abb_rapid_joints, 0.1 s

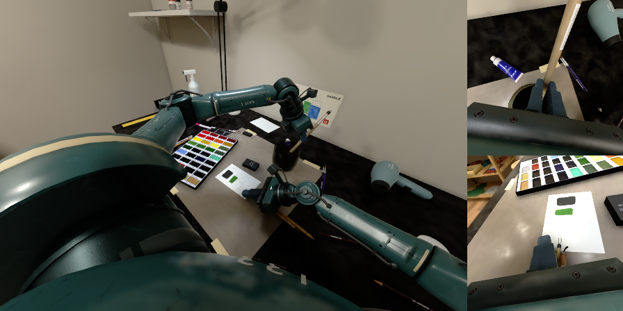R joints 68 -3 -98 75 -63 32 -57, 342 258 16, -27 80 -54, 95 32 0, 0. L joints 79 50 -74 91 -103 66 11, 603 225 144, 47 -27 -84, -48 -88 0, 10. Torso joints 290. Base. Head 46 41. Camera 88 60 475, 52 54 -66, 72 -70 0
T_ROB_R: MoveAbsJ [68.3,-3.0,-98.5,74.6,-62.8,32.3,-57.4], vmax, fine, tool0;
T_ROB_R: g_MoveTo 0.0;
T_ROB_L: MoveAbsJ [79.0,49.8,-73.5,90.6,-102.9,65.7,11.2], vmax, fine, tool0;
T_ROB_L: g_MoveTo 9.6;
Set_torso [289.6];
Set_base [0.0,0.0,0.0];
Set_head [45.8,41.4];

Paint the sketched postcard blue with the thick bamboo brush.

T_ROB_R: MoveAbsJ [68.3,-3.1,-98.7,74.3,-62.9,32.4,-57.3], vmax, fine, tool0;
T_ROB_L: MoveAbsJ [79.0,49.5,-73.0,87.1,-101.6,65.3,7.7], vmax, fine, tool0;
T_ROB_L: g_MoveTo 0.0;
Set_base [-0.1,0.2,0.0];
